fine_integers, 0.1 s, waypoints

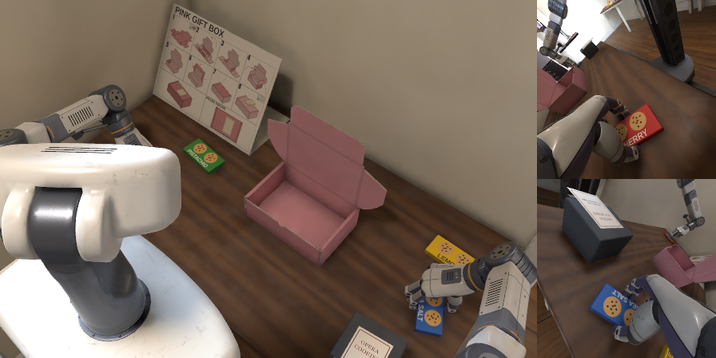R 580 -224 778, -1 0 -100, -49 87 0, 53, tips 15 13 124, 24 81 126, 6 80 125, -10 40 62, -21 40 56. L 380 529 777, 0 0 -100, 11 99 0, 53, tips 15 -13 125, 24 -81 126, 6 -81 125, -9 -40 63, -21 -39 56. Base. Camera -14 -301 1866, 45 42 -79, 67 -74 -1
57967,-22391,77785,8003,-30331,-53,5276,1538,1285,12423,2380,8091,12571,622,8030,12515,-967,4023,6222,-2091,3998,5623,38006,52934,77700,-1793,-31358,40,5285,1535,-1341,12452,2364,-8125,12555,649,-8127,12512,-949,-3982,6303,-2076,-3901,5638,0,0,0

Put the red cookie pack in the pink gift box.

57946,-22421,82497,8003,-30338,-53,3726,1513,2390,12326,2366,7510,12525,616,7245,12412,-964,4025,5822,-2088,4029,5339,38001,52978,82367,-1664,-31378,38,3732,1606,-2358,12365,2337,-7371,12463,631,-7492,12428,-948,-3992,5901,-1988,-3892,5412,2,-28,-7
